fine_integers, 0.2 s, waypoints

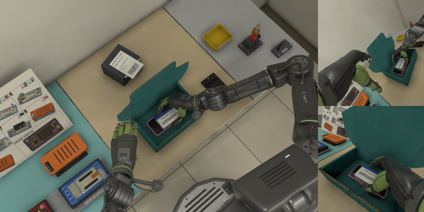R 475 -42 33, 0 54 -84, 97 20 13, 49, tips 16 11 125, 24 77 125, 7 73 125, -10 43 56, -22 42 51. L 417 148 253, 29 -30 -91, -70 58 -42, 96, tips 15 12 123, 21 -106 124, 4 -106 125, -13 -107 122, -28 -104 102. Base. Camera 122 265 1360, 29 -22 -93, -64 -77 -2
47459,-4197,3327,-16860,-21404,-6291,4872,1605,1127,12467,2439,7725,12546,666,7273,12510,-1006,4334,5570,-2178,4187,5052,41683,14801,25274,-12376,26628,-6100,9600,1503,1197,12309,2111,-10565,12424,399,-10619,12530,-1255,-10690,12154,-2815,-10437,10222,0,0,0

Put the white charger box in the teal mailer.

47425,-4157,3127,-16894,-21399,-6236,4758,1609,1024,12465,2436,7836,12544,653,7379,12513,-1037,4275,5594,-2125,4138,5140,41711,14808,25258,-12382,26633,-6096,9600,1501,1195,12309,2112,-10563,12425,399,-10616,12531,-1257,-10692,12153,-2816,-10435,10223,-13,-26,1
